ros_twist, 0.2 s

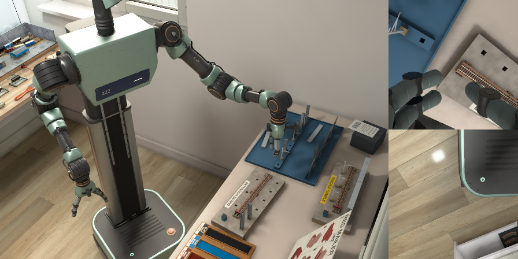R 99 -241 670, 0 0 -100, -1 100 0, 126, tips 0 -75 146, 12 74 147, -12 74 147. L 523 436 931, 3 -2 -100, 79 -61 3, 23, tips 0 21 145, 12 -19 147, -12 -19 147. Base. Camera 1432 -544 2139, -64 42 -64, 57 82 -4

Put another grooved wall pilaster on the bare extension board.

right_twist: {linear: {x: 0.000, y: 0.000, z: 0.000}, angular: {x: 0.00, y: 0.00, z: 0.00}}
right_gripper: {position: 0.126}
right_thumb: {thumb_x: 0.000, thumb_y: 0.000, thumb_z: 0.000}
right_index: {index_x: 0.000, index_y: 0.000, index_z: 0.000}
right_middle: {middle_x: 0.000, middle_y: 0.000, middle_z: 0.000}
left_twist: {linear: {x: -0.101, y: 0.206, z: -0.005}, angular: {x: 0.03, y: 0.03, z: 0.04}}
left_gripper: {position: 0.022}
left_thumb: {thumb_x: 0.000, thumb_y: 0.000, thumb_z: 0.000}
left_index: {index_x: 0.000, index_y: 0.000, index_z: 0.000}
left_middle: {middle_x: 0.000, middle_y: 0.000, middle_z: 0.000}
cmd_vel: {linear: {x: 0.000, y: 0.000}, angular: {z: 0.00}}
